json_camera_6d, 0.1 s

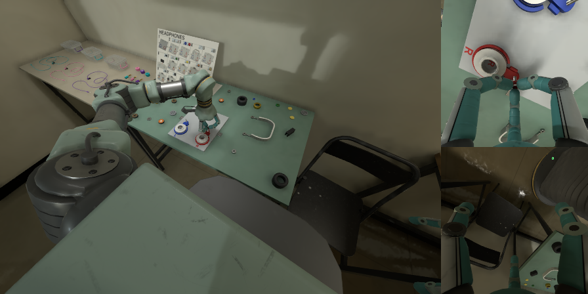R 467 243 305, 0 57 82, -84 -45 31, 142, tips 0 -82 147, 71 41 147, -71 41 147. L -63 -92 721, 0 56 83, -53 -70 48, 9, tips 0 13 133, 10 -6 133, -11 -6 133. Base. Head 33 55. Camera 586, 0 -57 -82
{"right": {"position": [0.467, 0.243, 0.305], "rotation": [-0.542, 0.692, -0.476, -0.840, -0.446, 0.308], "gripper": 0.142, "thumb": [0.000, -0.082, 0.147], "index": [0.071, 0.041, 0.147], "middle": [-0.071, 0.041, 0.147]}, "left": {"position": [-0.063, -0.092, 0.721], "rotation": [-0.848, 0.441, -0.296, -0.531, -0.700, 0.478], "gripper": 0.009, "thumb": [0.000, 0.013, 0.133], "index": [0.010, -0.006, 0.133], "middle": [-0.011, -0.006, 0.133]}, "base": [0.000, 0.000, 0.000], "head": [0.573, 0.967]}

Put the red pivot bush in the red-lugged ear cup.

{"right": {"position": [0.467, 0.243, 0.305], "rotation": [-0.542, 0.693, -0.476, -0.840, -0.445, 0.309], "gripper": 0.142, "thumb": [0.000, -0.082, 0.147], "index": [0.071, 0.041, 0.147], "middle": [-0.071, 0.041, 0.147]}, "left": {"position": [-0.062, -0.089, 0.725], "rotation": [-0.847, 0.441, -0.296, -0.531, -0.700, 0.478], "gripper": 0.000, "thumb": [0.000, 0.001, 0.124], "index": [-0.004, 0.003, 0.120], "middle": [0.004, 0.003, 0.120]}, "base": [0.000, 0.000, 0.000], "head": [0.573, 0.967]}
